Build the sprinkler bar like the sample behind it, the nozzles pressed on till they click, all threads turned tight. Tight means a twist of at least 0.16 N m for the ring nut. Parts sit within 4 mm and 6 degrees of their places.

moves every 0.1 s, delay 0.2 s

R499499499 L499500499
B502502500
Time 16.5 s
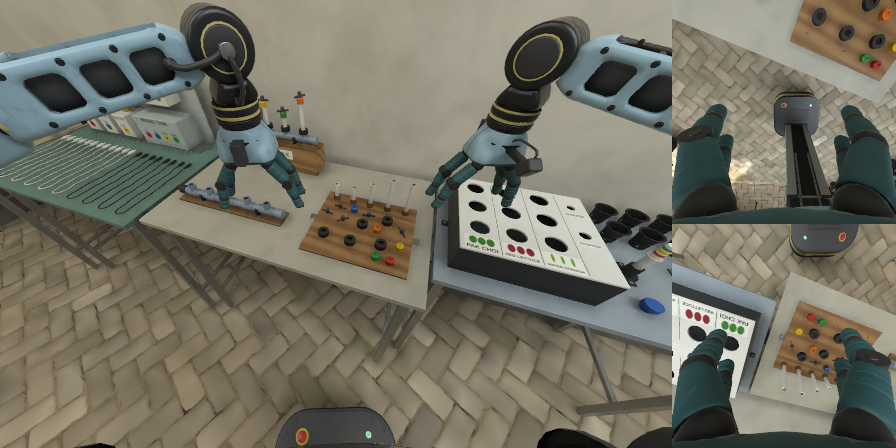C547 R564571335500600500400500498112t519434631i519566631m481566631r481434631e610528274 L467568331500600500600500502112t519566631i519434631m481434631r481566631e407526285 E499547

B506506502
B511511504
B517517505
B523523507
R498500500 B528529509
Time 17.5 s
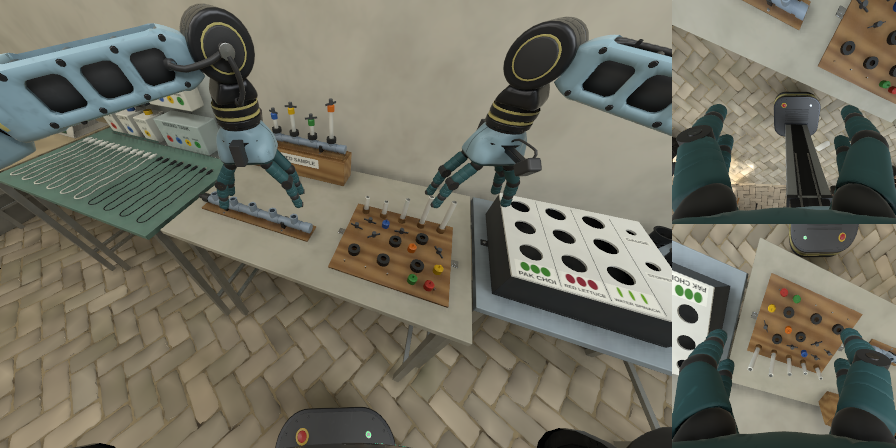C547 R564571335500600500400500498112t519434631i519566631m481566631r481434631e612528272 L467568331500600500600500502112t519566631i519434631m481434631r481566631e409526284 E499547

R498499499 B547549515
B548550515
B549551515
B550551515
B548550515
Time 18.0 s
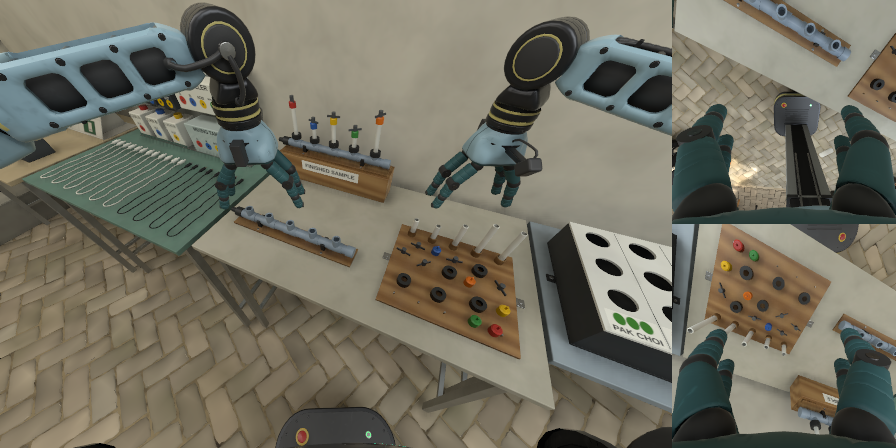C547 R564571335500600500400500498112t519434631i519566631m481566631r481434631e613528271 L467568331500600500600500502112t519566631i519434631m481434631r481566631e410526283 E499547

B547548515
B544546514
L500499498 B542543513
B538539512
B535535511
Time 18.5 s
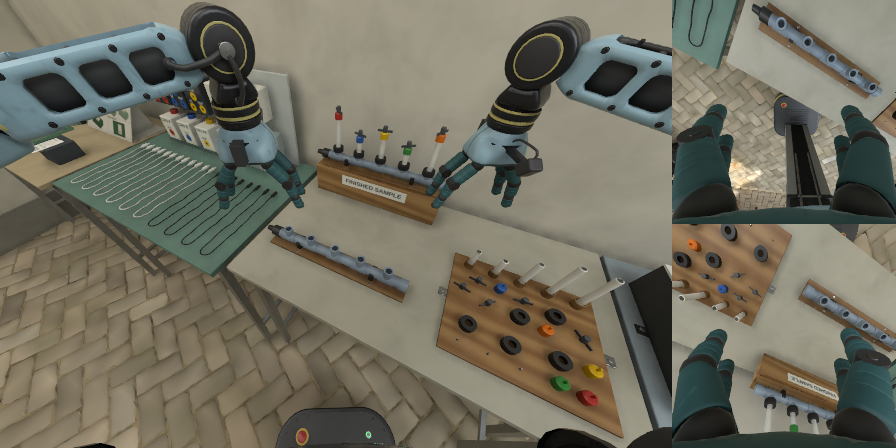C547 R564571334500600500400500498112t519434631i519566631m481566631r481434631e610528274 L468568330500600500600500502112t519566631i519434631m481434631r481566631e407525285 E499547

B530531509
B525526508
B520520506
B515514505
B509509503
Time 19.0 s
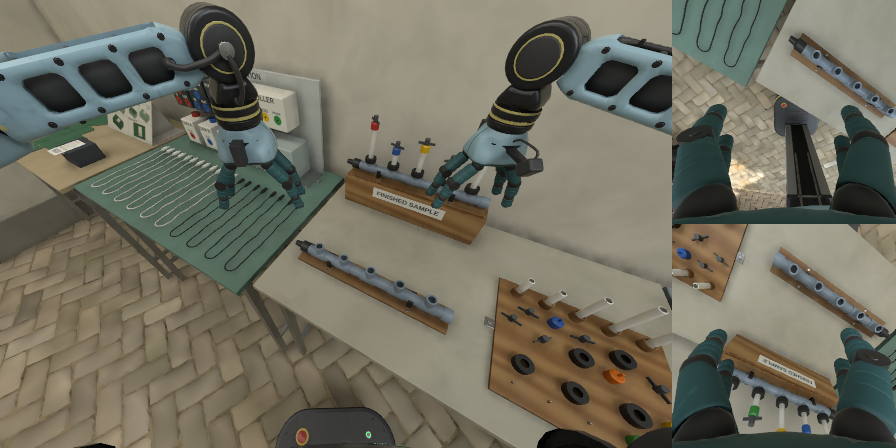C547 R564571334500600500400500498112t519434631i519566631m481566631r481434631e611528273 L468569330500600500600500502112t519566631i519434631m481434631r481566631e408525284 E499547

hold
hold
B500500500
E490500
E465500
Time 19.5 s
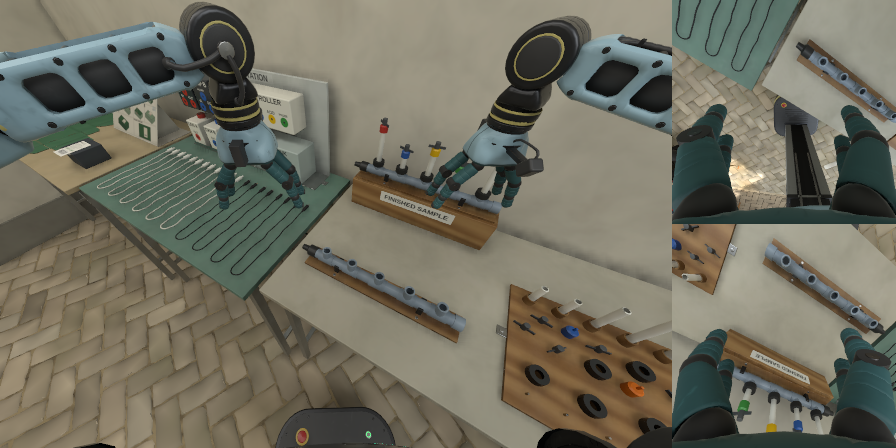C547 R564571334500600500400500498112t519434631i519566631m481566631r481434631e610528274 L467568330500600500600500502112t519566631i519434631m481434631r481566631e407525285 E499547

E434500
E411500
E406500
E424500
E454500
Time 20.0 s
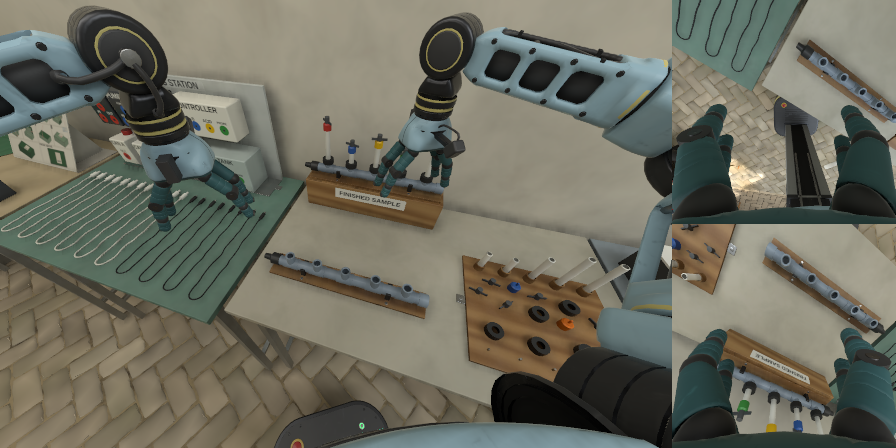C547 R533571348500600500404500471112t519434631i519566631m481566631r481434631e594528302 L441568318500600500596500529112t519566631i519434631m481434631r481566631e396526257 E483547

hold
hold
hold
hold
hold
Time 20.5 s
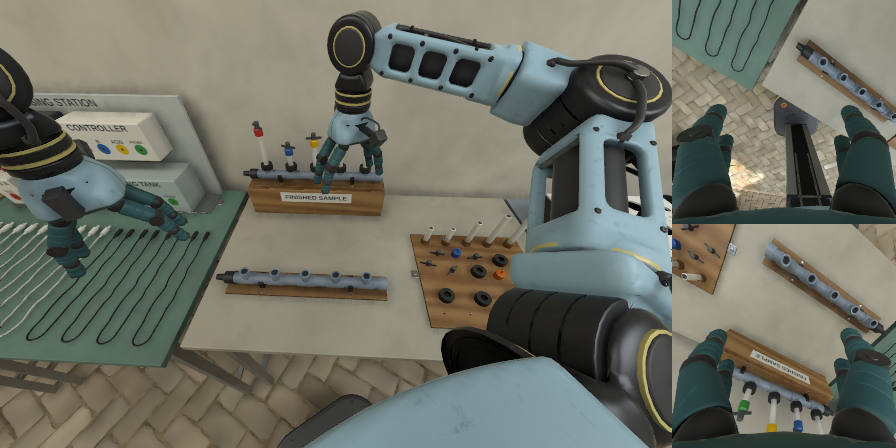C547 R508571352500600500413500451112t519434631i519566631m481566631r481434631e576528320 L424568303500600500587500548112t519566631i519434631m481434631r481566631e392526235 E471547

hold
R507506503503504503500t500509500i500491500m500491500r500509500 L498500495
R515514508506508506500t500512500i500488500m500488500r500512500 L495501491
R526527516510516511500t500511500i500489500m500489500r500511500 L493502488
R534537522514522515500t500511499i500490499m500490499r500510499 L493502486
R542547526519528520500t500511500i500489500m500489500r500511500 L492502484
R546552526522530522500t500511500i500489500m500489500r500511500 L490503483
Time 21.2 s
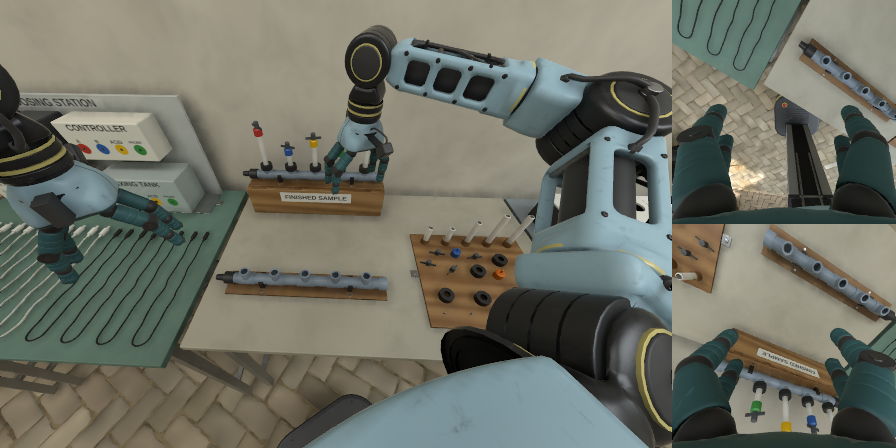C547 R511575355495600505409498458094t519446631i519555632m481555632r481445632e583532319 L423569301500600500587500549112t519566631i519434631m481434631r481566631e391526233 E471547

R546550523525529524500t500512500i500488500m500488500r500512500 L489503482
R544544519527526523500t500512500i500489500m500489500r500511500 L488503481
R538532515531519520500t500512500i500489500m500489500r500511500 L487503480
R533520514534512516500t500512500i500488500m500488500r500512500e532543439 L486504479
R530504515538504511500t500505500i500488500m500488500r500512500e523538441 L486504478
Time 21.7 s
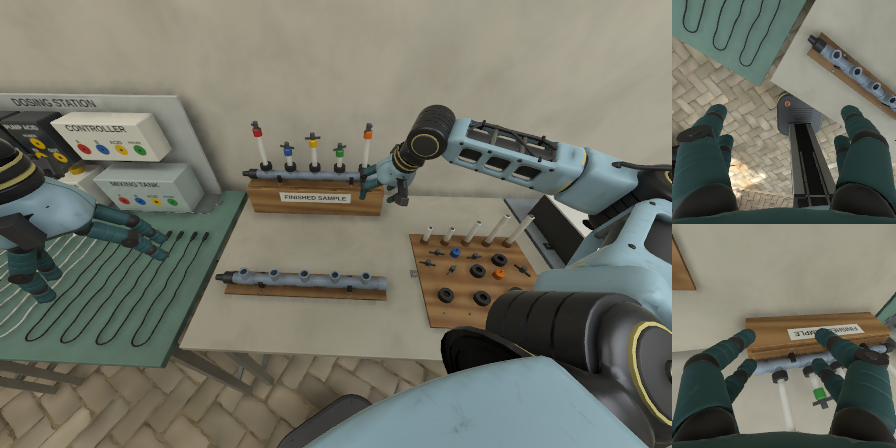C547 R528594366475589539403477491060t519464631i519539631m481539631r481461631e605552303 L419570295500600500588500548112t519566631i519434631m481434631r481566631e387528226 E471547

R529490517541498506500t500505500i500495500m500495500r500505500e516536443 L486505477
R529476517545493499500t500503500i500494500m500494500r500506500 L486505476
R529466515548489493500t500507498i500490497m500490497r500510497 L485505476
R528457509550487485500t500501500i500497500m500497500r500503500 L485505475
R526452504551486478500 L484504475
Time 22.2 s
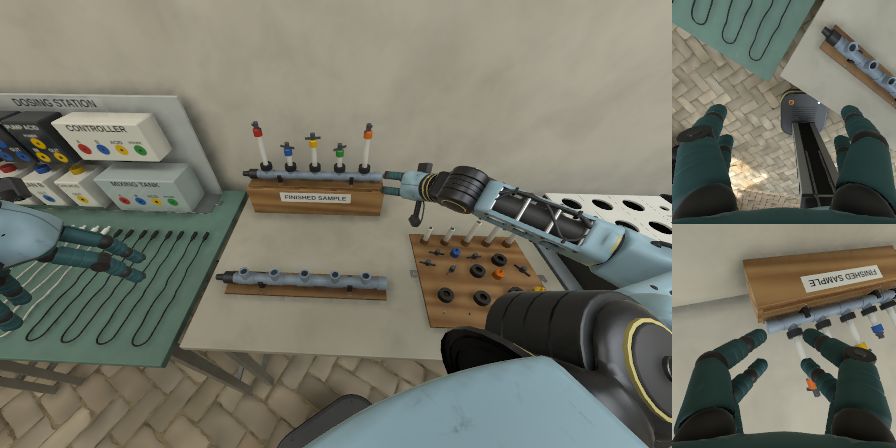C547 R541594376466549581407470479034t519476631i519526631m481526631r481474631e615567280 L413572286500600500587500548112t519566631i519434631m481434631r481566631e383531218 E471547

R524453497550485471500i500502501m500502501r500498501 L484504475
R521460491547484466500 L484505475
R519471486544483462500 L484505474
R516482484540481458500 L484505474
R515492482536479456500 L485505474
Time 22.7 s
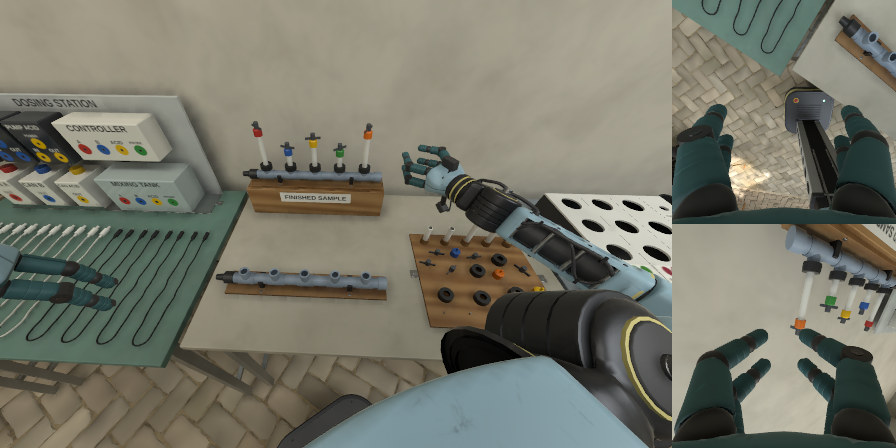C547 R550577377457506590411516457031t519476631i519523631m481523631r481477631e615574263 L407574278500600500588500548112t519566631i519434631m481434631r481566631e381535208 E471547

R515499481532477454500e504486491 L485505475
R518503479529475453500e506479495 L485505475
R520506475525473452500 L484504475
R524508471520472451500 L485504475
R528511466515471450500 L485504475
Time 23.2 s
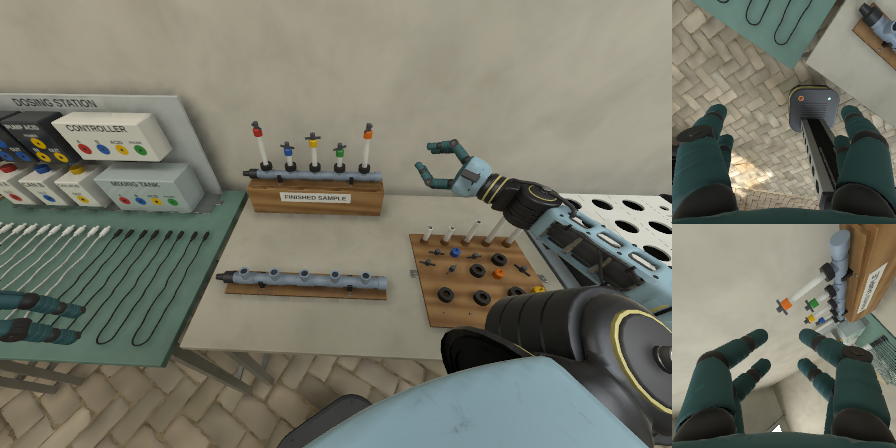C547 R556573369430500571462584462031t519476631i519523631m481523631r481477631e616572256 L400576268500600500588500548112t519566631i519434631m481434631r481566631e380540197 E471547

R534517462508472449500 L486504475
R539524460501474448500 L486504476
R543534462493478449500e502462498 L486504477
R545543466486483451500 L486504478
R547550472482488453500 L487504479
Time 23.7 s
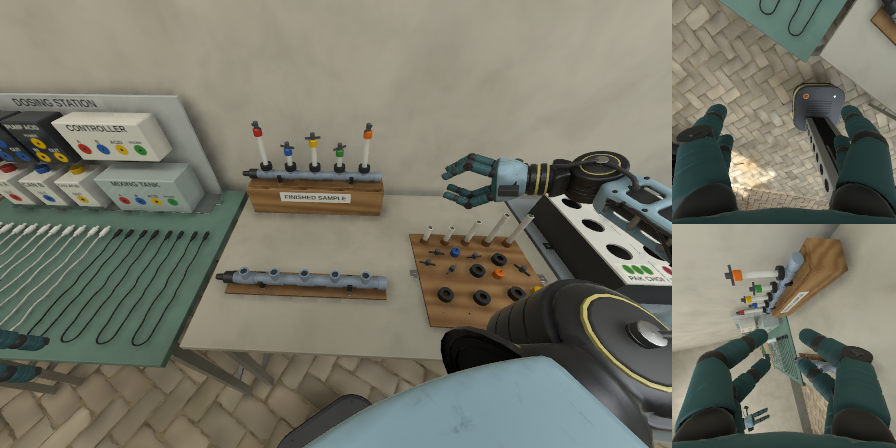C547 R569581355422545545537589476031t519476631i519523631m481523631r481477631e618558254 L394578258500600500588500548112t519566631i519434631m481434631r481566631e381545187 E471547

R548554477480491454500 L488504480
R548555480480493456500 L488504481
R547554481481494458500 L489504482
R543547483484495463500e497481524 L489504483
R537539485487496468500 L490503484
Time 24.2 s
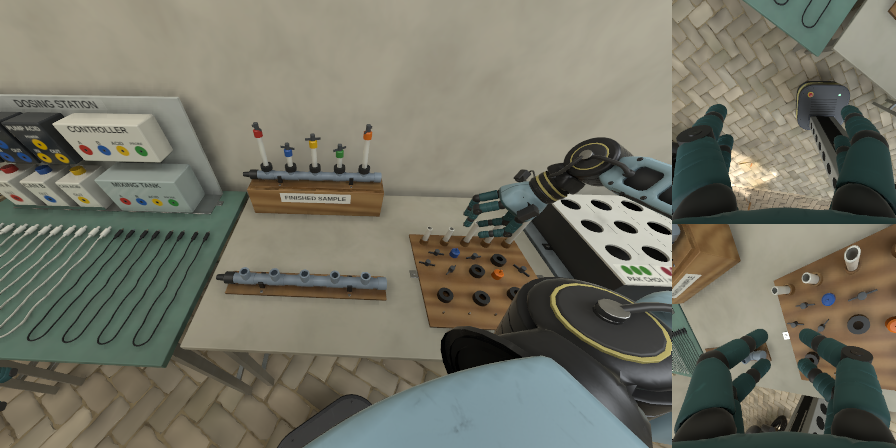C547 R586601345456588520582548470031t519476631i519523631m481523631r481477631e618545258 L390580251500600500587500548112t519566631i519434631m481434631r481566631e383550179 E471547

R529529488490497475500 L491502485
R521520491493497482500 L493502487
R512512494496498489500 L495501490
hold
L499500497
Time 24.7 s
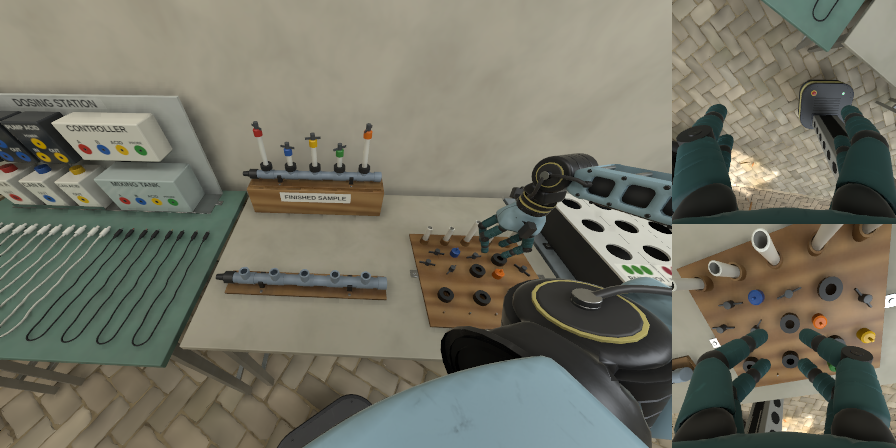C547 R602616339495600502595505470031t519476631i519523631m481523631r481477631e617538266 L386581245500600500587500548112t519566631i519434631m481434631r481566631e386553174 E471547

hold
hold
R499494499
R499491499
R498499500
R498513500
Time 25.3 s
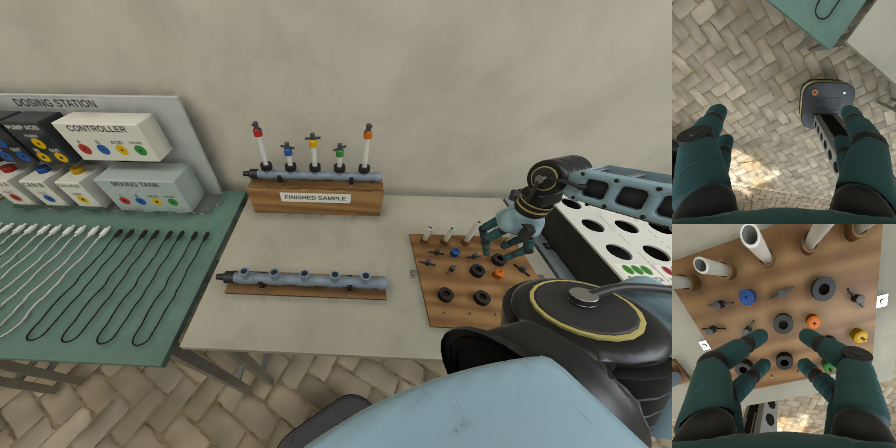C547 R603617338500600500596500471031t519476631i519523631m481523631r481477631e616537267 L385581244500600500588500548112t519566631i519434631m481434631r481566631e386553173 E471547

R498530500
R499540500
R499539500
R500531499
R500519499
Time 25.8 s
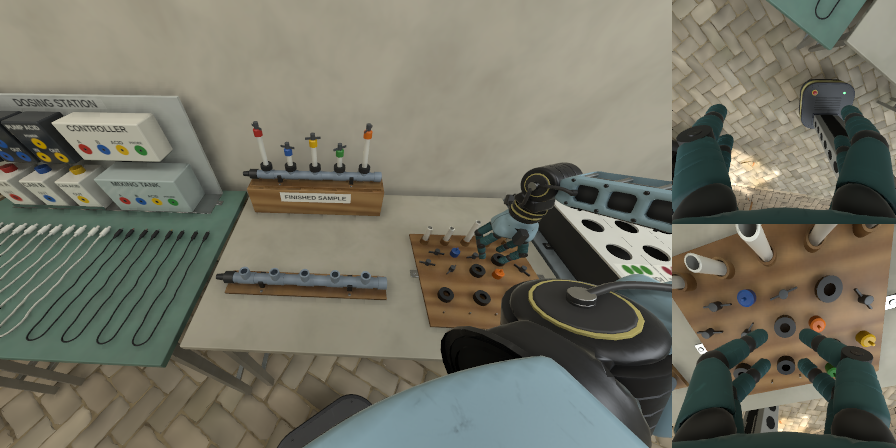C547 R602623338500600500596500471031t519476631i519523631m481523631r481477631e617538269 L385581244500600500588500548112t519566631i519434631m481434631r481566631e386553173 E471547

L500500499
hold
hold
hold
hold
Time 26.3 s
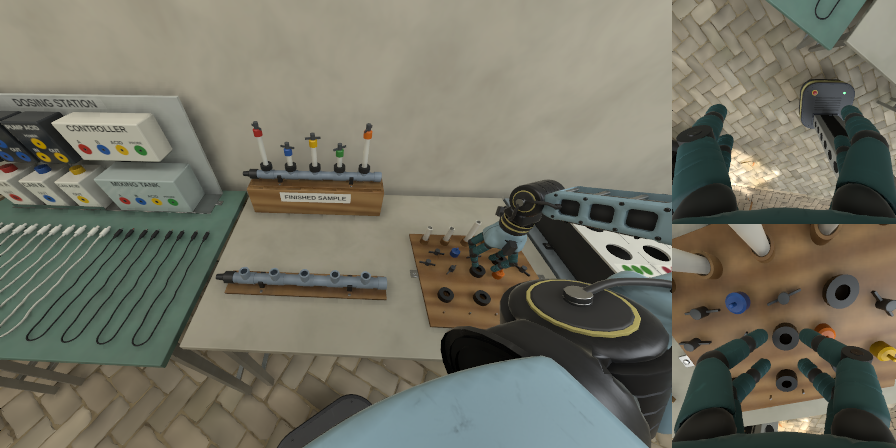C547 R602631338500600500596500471031t519476631i519523631m481523631r481477631e616540273 L385581244500600500587500548112t519566631i519434631m481434631r481566631e386553173 E471547

hold
R500499498
hold
hold
R500499499
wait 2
R501505498
R501512497
R501520497
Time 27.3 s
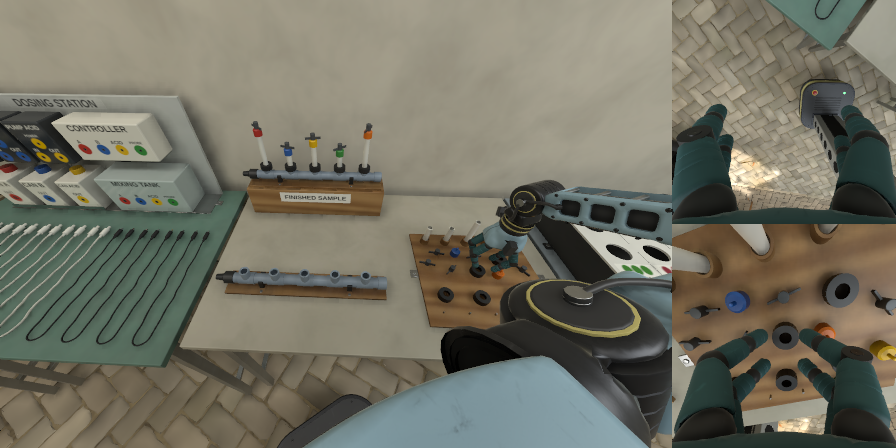C547 R602631338500600500596500471031t519476631i519523631m481523631r481477631e616539272 L385581244500600500588500548112t519566631i519434631m481434631r481566631e386553173 E471547

R501525497e500509509
R500524498
R500519499
R500512499
hold
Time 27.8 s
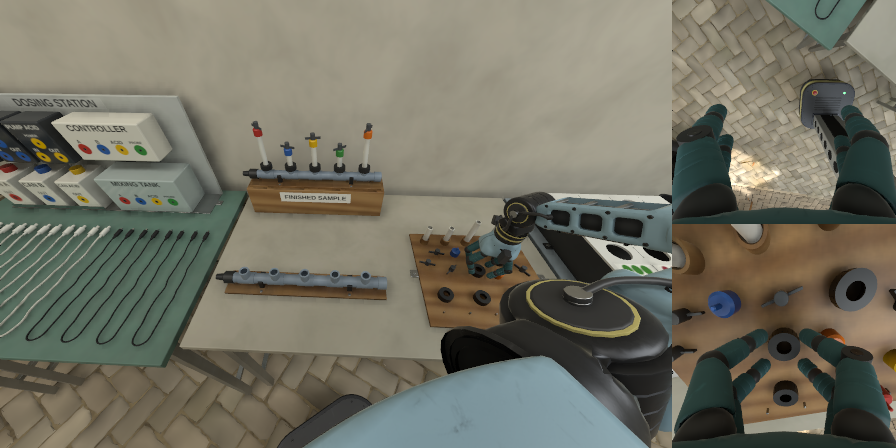C547 R603639337500600500596500471031t519476631i519523631m481523631r481477631e616541275 L385581244500600500587500548112t519566631i519434631m481434631r481566631e386553173 E471547

hold
Rt500506500i500494500m500494500r500506500
Rt500513500i500488500m500488500r500512500
Rt500503499i500496499m500496499r500504499
Rt500506498i500490497m500490497r500510497
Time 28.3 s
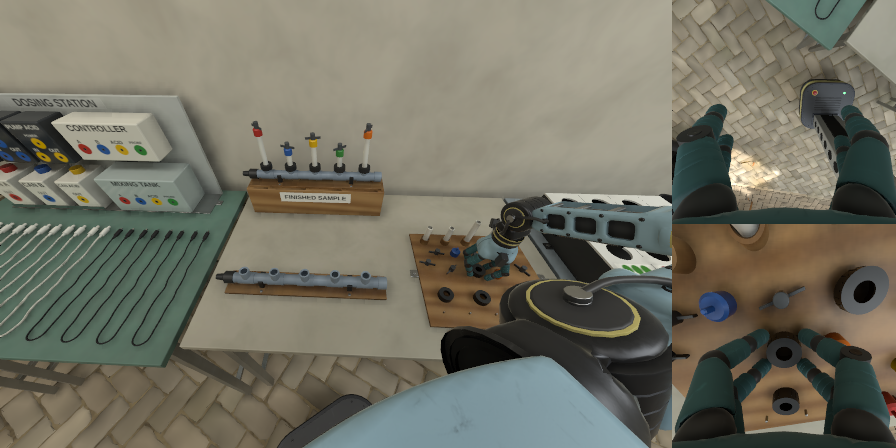C547 R603641337500600500596500471029t519478631i519522631m481522631r481478631e616542276 L385581244500600500587500548112t519566631i519434631m481434631r481566631e386553173 E471547

Rt500508496i500486494m500486494r500514494
Rt500509497
Rt500506498i500491497m500490497r500510497
hold
hold
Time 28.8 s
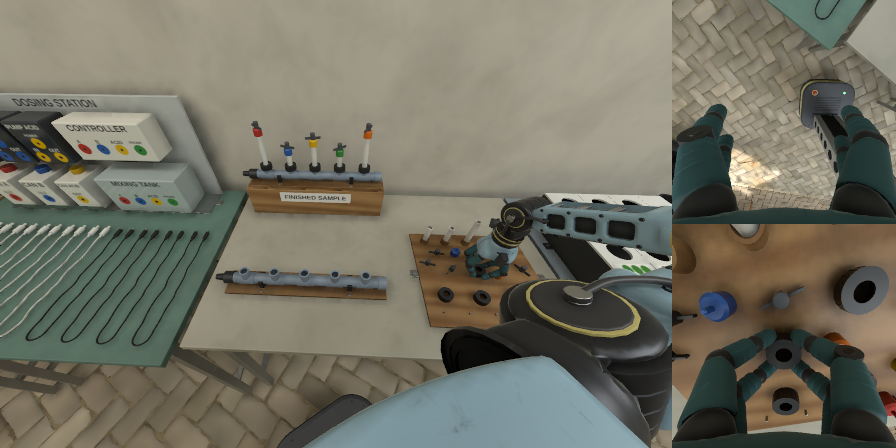C547 R603641337500600500596500471013t519485630i519514630m481515630r481485630e616542276 L385581244500600500587500548112t519566631i519434631m481434631r481566631e386553173 E471547

R500492499m500490496r500510496
R497484499
R483471498500495500500
R465462498500488500500
R445465497500480500500i500490496m500489496r500511496
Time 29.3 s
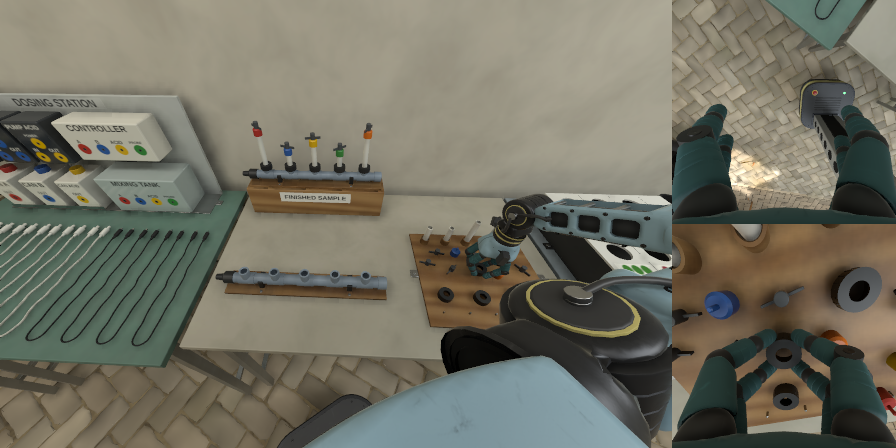C547 R602639337500600500596500471014t519485630i519515630m481515631r481485631e616542275 L385581244500600500587500548112t519566631i519434631m481434631r481566631e386553173 E471547

R429473496500475500500t500507497i500488495m500488495r500512495e499503510
R419482495499470500500t500508497i500487494m500486494r500514494e497512524
R414487495499467500500i500486494m500486494r500514494
R413490495500465500500r500514494
R413490495500463501500m500488495
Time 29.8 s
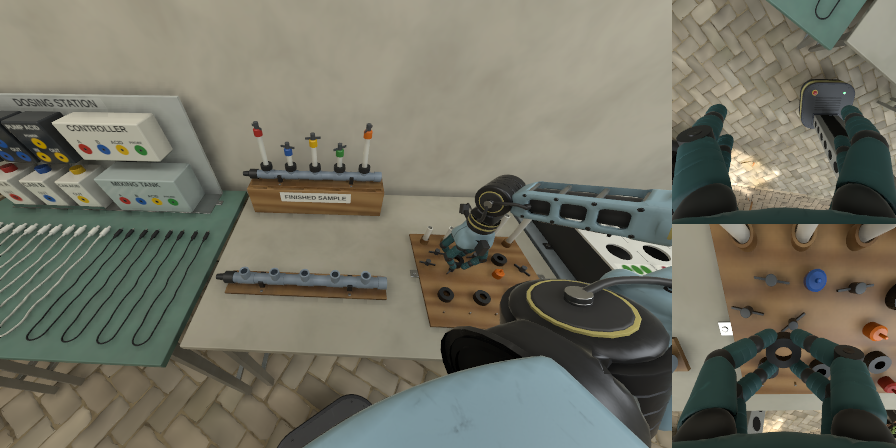C547 R582628336500600500600500496013t519486630i519514630m481514630r481486630e616541276 L385581244500600500588500548112t519566631i519434631m481434631r481566631e386553173 E471547

R413490494500462501500
R413490494500460501500
R412490494500459501500
R413490495500459501500e451535562
R412490495500459501500
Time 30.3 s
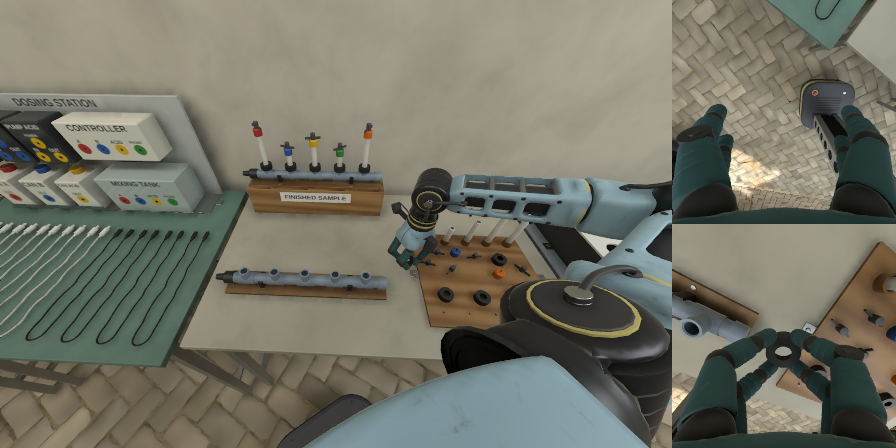C547 R544624335501600500587499550012t520486630i519514630m481513630r481486630e610551296 L385581244500600500588500548112t519566631i519434631m481434631r481566631e386553173 E471547

R413490494500458501500
R413490494500458501500
R413490494500458501500
R412490494500459501500
R412490494501460501500
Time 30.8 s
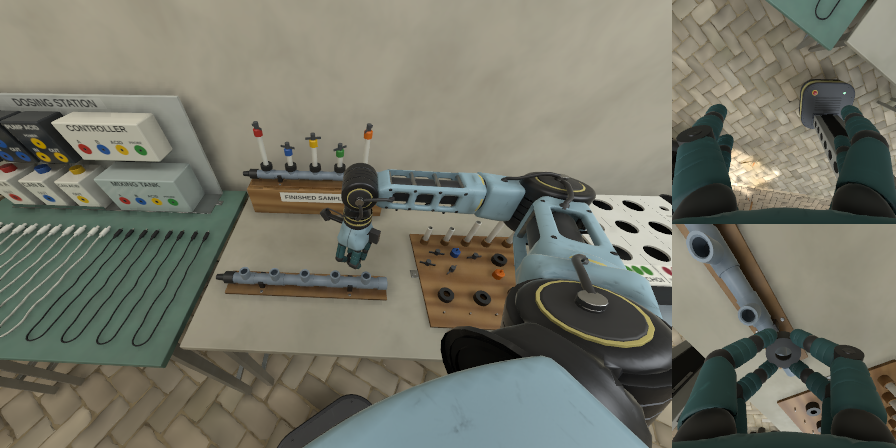C547 R509620333501600499546500589012t520486630i519514630m481513630r481486630e587564319 L385581244500600500588500548112t519566631i519434631m481434631r481566631e386553172 E471547

R412490494501462501500
R413490494500463501500
R413490494500465502500
R415490494500467502500
R420492495501471502500
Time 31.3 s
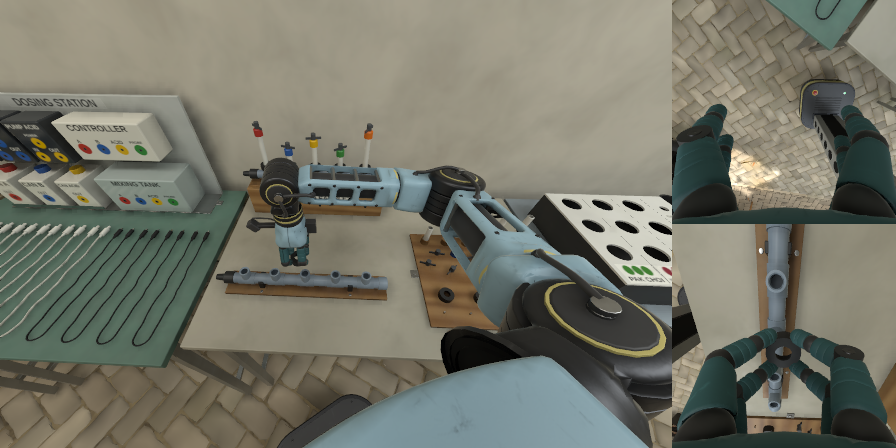C547 R474616331502600499494501600012t520486630i519514630m481513630r481486630e553568330 L385581244500600500588500548112t519566631i519434631m481434631r481566631e387553172 E471547

R428496495501475501500
R444501497501482502500t498507498i501487495m501488495r501515494
R461505498501488502500
R479505500i501487495m501488495r501515494
Ri501487495m501488495r501514494
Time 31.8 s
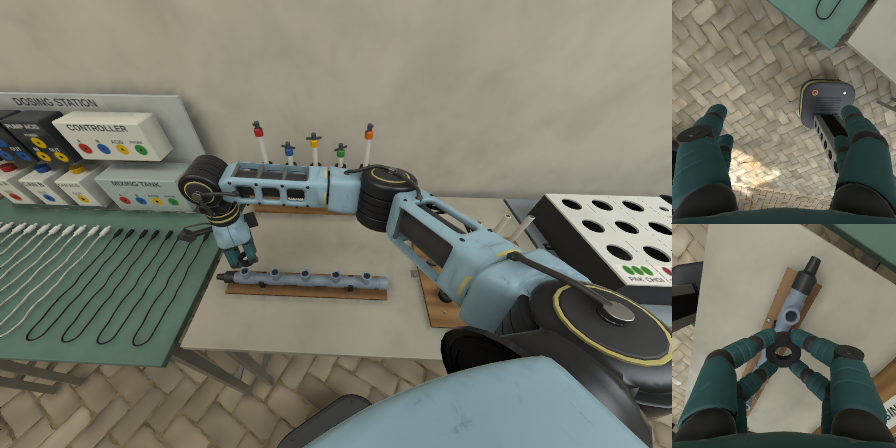C547 R445615329502600500459501591013t519485630i519514630m481513630r481486630e523564324 L386581244500600500587500548112t519566631i519434631m481434631r481566631e387553172 E471547

R498501501500499501500t499506498i501489496m501490496r501512495
Rt499504498i501492497m501493497r501510496
Rt499504499i501491497m501493497r501510496
Rt499505499i501491497m501492497r501510496
R501501499i501491497m501492497r501509496
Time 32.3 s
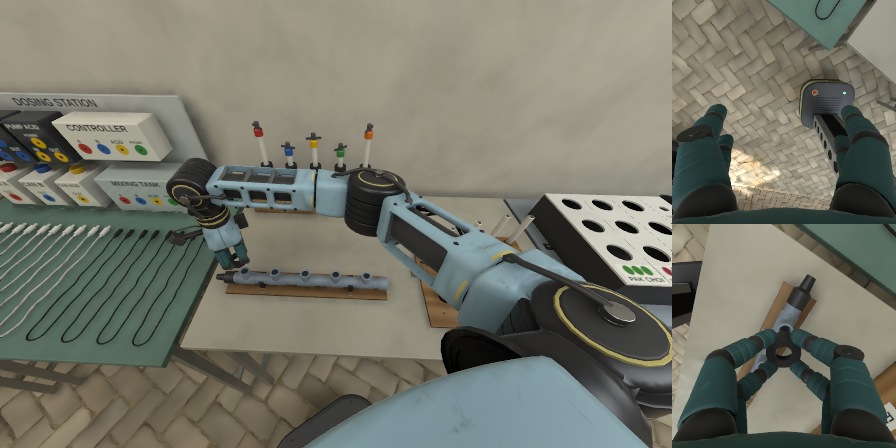C547 R441616330501600500455500589013t519485630i519514630m481514630r481486630e517564322 L386581244500600500588500548112t519566631i519434631m481434631r481566631e387553172 E471547

R502505500500497501500i501491496m501492497r501509496
R502511500500494500500i501491496m501492497r501510496
R502518501500491500500i501491496m501492497r501510496
R501524501500488500500i502491497m502492497r501510496
R501523501500488500500t499505498i502491497m502492497r502510496
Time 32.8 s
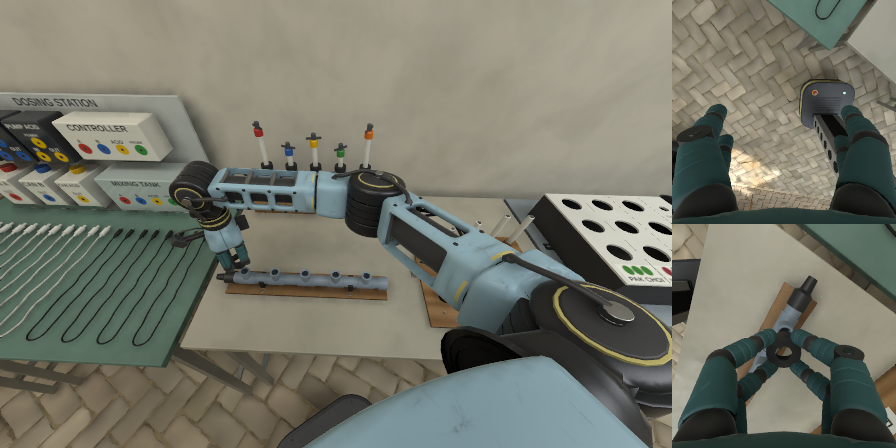C547 R441618330500600500452500588013t519485631i519514630m481514630r481486630e517565322 L386581244500600500587500548112t519566631i519434631m481434631r481566631e387553172 E471547

R501520500501490500500i502491497m502492497r502510496
R502515500i502491496m502492497r502510496
R502511499500497501500i502491496m502492497r502510496
R502509500i502491496m502492497r502510496
R501507500i502491497m502492497r502510496
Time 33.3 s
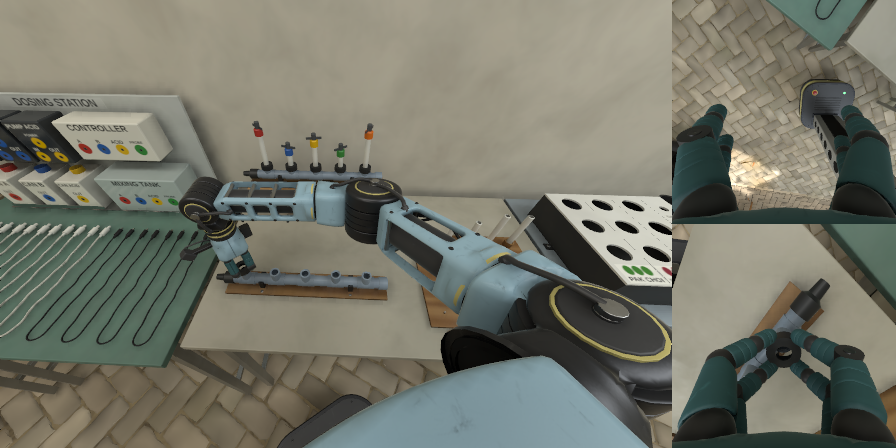C547 R441626330501600500441500581013t519485630i519515630m481514630r481486630e517568321 L386581244500600500588500548112t519566631i519434631m481434631r481566631e387553172 E471547

R501505500i502491497m502492497r502510496
Ri502491497m502492497r502510496
Rt499506498i502489496m502491497r502511496
Rt499507498i502488496m502489496r502513495
Rt499508497i502486495m502487495r502514494
Ri502486495m502488495r502514494
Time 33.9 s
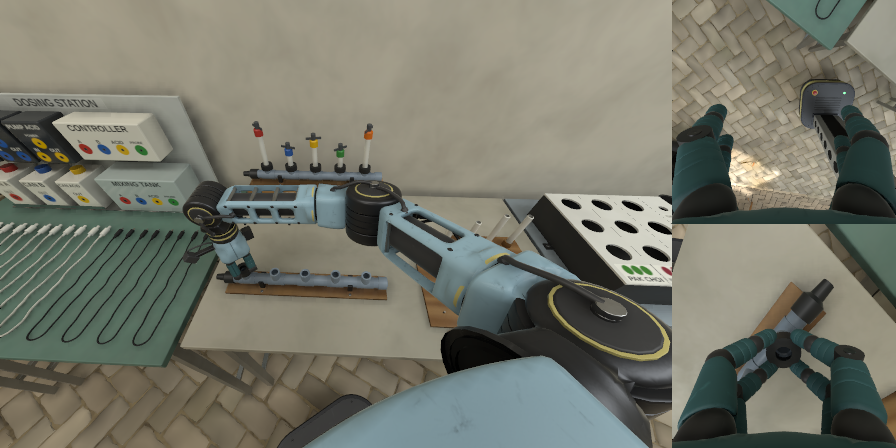C547 R441628330500600500441500580013t519485630i519514630m481514630r481486630e517569321 L385581244500600500587500548112t519566631i519434631m481434631r481566631e387553173 E471547

R501502500500504500500t499510496i502484493m502485494r502517492
R501502499500525500500t499512495i502480491m502481492r502521490
R502502499500549500500t499513495i502479490m502481491r502521490
R502502499500568500500i502479490m502481491r502521490
R502502499500577500500i502479490m502481491r502521490
R501502499500581500500i502479490m502481491r502521490
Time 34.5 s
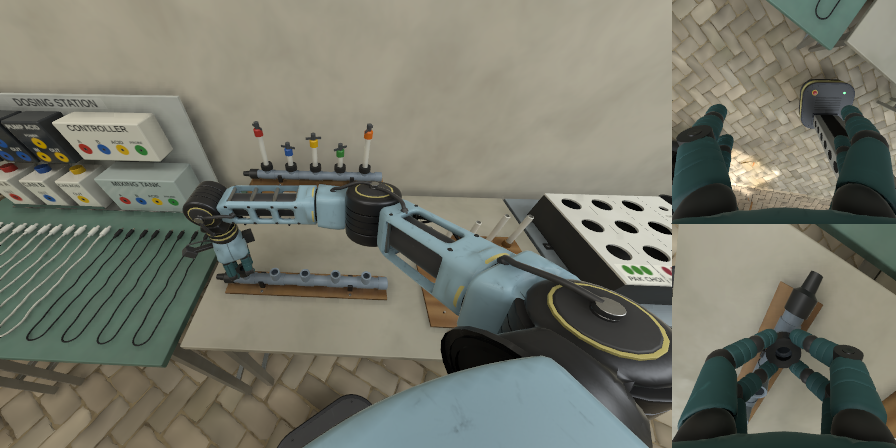C547 R441628330500600500467500594012t519486630i519514630m481513630r481486630e517569321 L385581244500600500587500548112t519566631i519434631m481434631r481566631e387553173 E471547

R501502498500582500500i502479490m502481491r502521490
R501502498500582500500i502479490m502480491r502521490e498510496
R501502498500582500500i502479490m502480491r502521490
R501502498499583500500i502479490m502480491r502521490
R500502498500583500500i502479490m502480491r502521490
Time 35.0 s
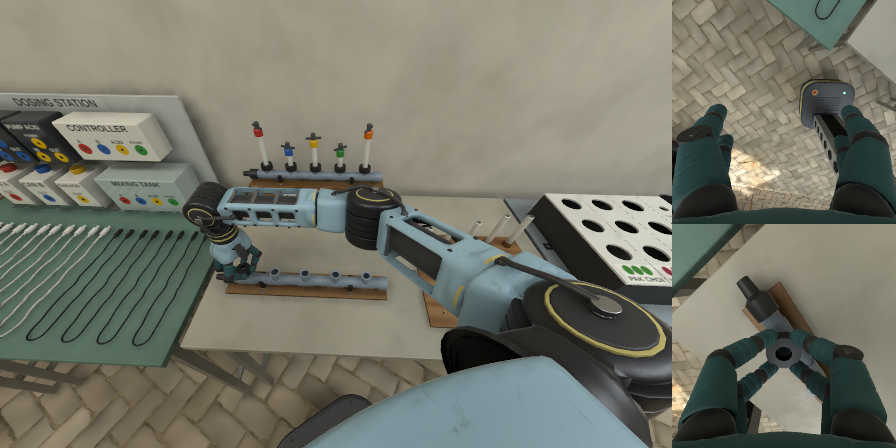C547 R441628330500600500560500580012t519486630i519514630m481513630r481487630e517571320 L385581244500600500587500548112t519566631i519434631m481434631r481566631e387553173 E471547

R500502498500583500500i502479490m502480491r502521490
R500502498500583500500i502479490m502480491r502521490
R500502499499583500500i502479490m502480491r502521490
R500502499499583500500i502479490m502480491r502521490e496511493
R500502499499583500500i502479490m502480491r502521490
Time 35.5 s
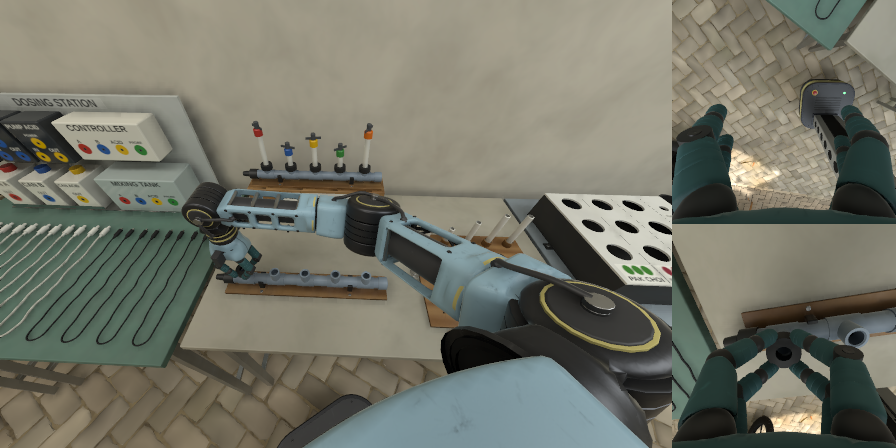C547 R441628330500600501596500470012t519486630i519514630m481513630r481487630e517575319 L385581244500600500588500548112t519566631i519434631m481434631r481566631e387553172 E471547

R499502499500582500500i502479490m502480491r502521490
R499502499500582500500i502479490m502480491r502521490
R499502500500583500500i502479490m502480491r502521490
R500502500499583500500i502479490m502481491r502521490
R500502500499579500500t499509497i502484493m502485494r502516493
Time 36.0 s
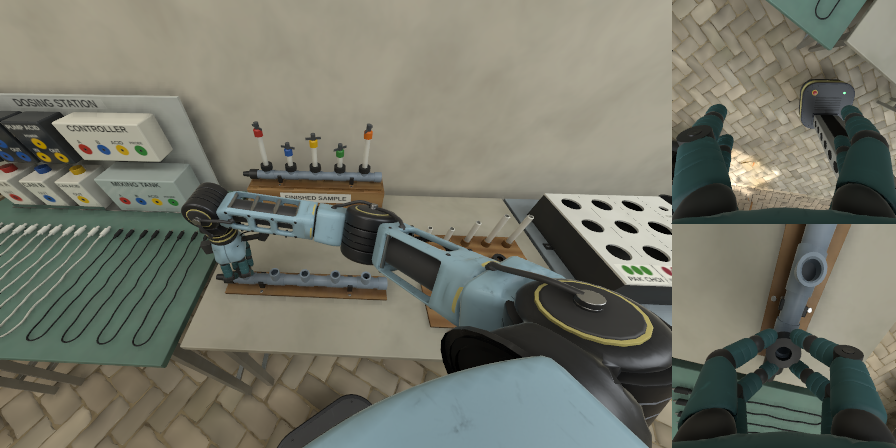C547 R440629330500600500515500401012t519486630i519514630m481513630r481487630e516578317 L385581244500600500588500548112t519566631i519434631m481434631r481566631e387553172 E471547

R500502500500558500500t500503499i501494498m501495498r501506498
R500502500500534500500t500499500i500501500m500501500r500499500
Rt500497500i500503500m500503500r500497500
Rt499496500i500505500m500505500r500496500
Rt499492500i500509500m500510500r500492500
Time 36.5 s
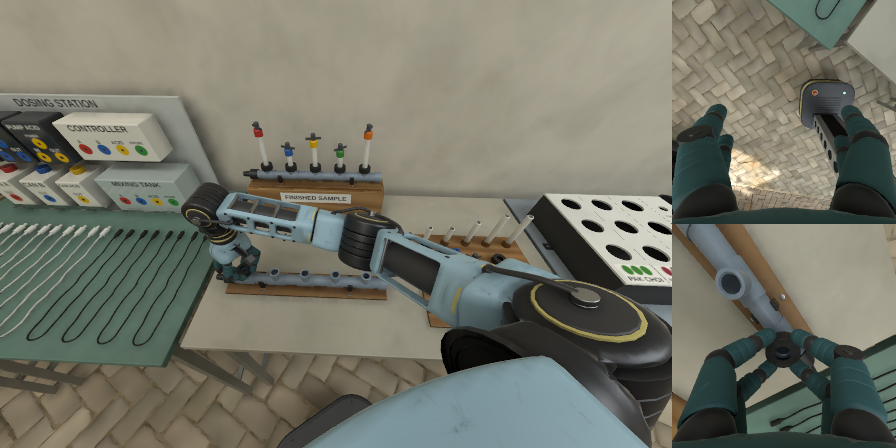C547 R440629330500600500440500420014t520484630i519514630m481514630r481485630e515581315 L385581244500600500587500548112t519566631i519434631m481434631r481566631e387553173 E471547

R501500500t499492501i500509501m500508501r500491501
Rt499493501i500506501r500495501
Rt500499501i500502501
Rt500501500
Rt500502500
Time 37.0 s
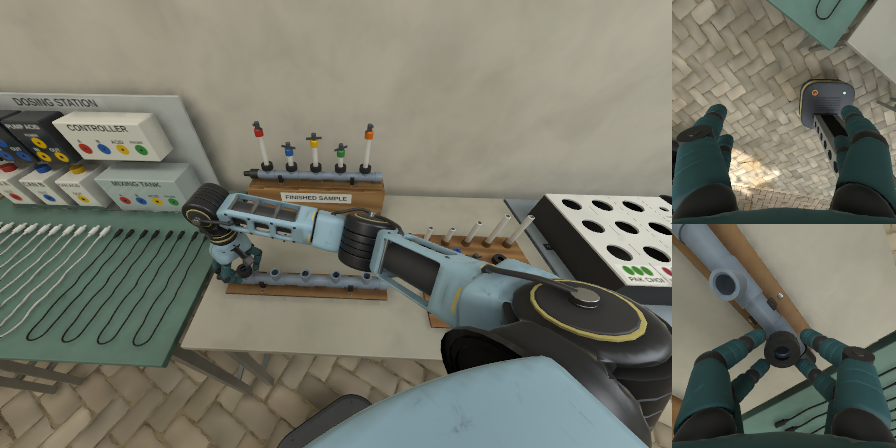C547 R441629330500600500436500423034t518474631i519524631m481523631r481476631e515581315 L386581244500600500588500548112t519566631i519434631m481434631r481566631e387553172 E471547

hold
hold
hold
hold
R503499500
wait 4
R501500499500475500500e499500499
